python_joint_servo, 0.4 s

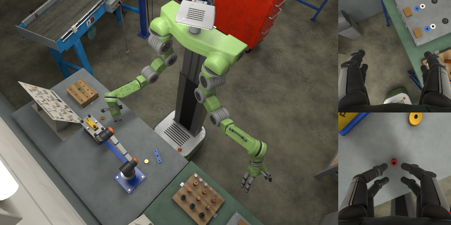R joints 8 -21 70 47 140 119 -108, 473 -251 47, 0 0 -100, -50 -86 0, 28, tips 19 -22 147, 18 22 147, -18 22 146, -18 -22 147. L joints 70 -7 76 52 37 -112 121, 270 719 261, 17 47 -87, 91 -42 -5, 126, tips 18 74 147, 18 -74 147, -18 -74 147, -18 74 147. Torso joints 753. Base. Camera 845 541 1505, -39 -32 -86, -68 73 4
right.servo_j([0.138, -0.371, 1.228, 0.828, 2.437, 2.082, -1.888])
right.gripper.move(0.028)
right.move_thumb(0.019, -0.022, 0.147)
right.move_index(0.018, 0.022, 0.147)
right.move_middle(-0.018, 0.022, 0.146)
right.move_ring(-0.018, -0.022, 0.147)
left.servo_j([1.222, -0.118, 1.333, 0.915, 0.638, -1.961, 2.117])
left.gripper.move(0.126)
left.move_thumb(0.018, 0.074, 0.147)
left.move_index(0.018, -0.074, 0.147)
left.move_middle(-0.018, -0.074, 0.147)
left.move_ring(-0.018, 0.074, 0.147)
torso.move(0.753)
base.move(0.000, 0.000, 0.000)

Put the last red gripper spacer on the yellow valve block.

right.servo_j([0.136, -0.369, 1.217, 0.829, 2.444, 2.069, -1.879])
right.gripper.move(0.029)
right.move_thumb(0.019, -0.022, 0.146)
right.move_ring(-0.018, -0.021, 0.147)
left.servo_j([1.224, -0.119, 1.334, 0.915, 0.640, -1.962, 2.116])
